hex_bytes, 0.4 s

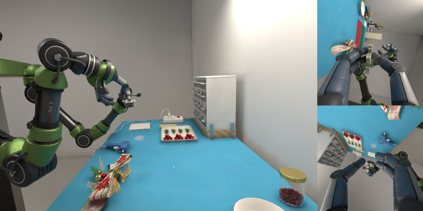R -153 66 607, 15 71 68, -93 34 -15, 22, tips 0 -19 145, 12 20 146, -12 20 146. L -151 112 849, 29 19 -94, 7 -98 -18, 1, tips 0 8 143, 12 -9 146, -12 -9 146. Camera 364, -1 17 99, 100 6 0

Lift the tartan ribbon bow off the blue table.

7F5807802800800800CA080080080080080080080080080077381F602614956797FED8008008008008117F1800800800
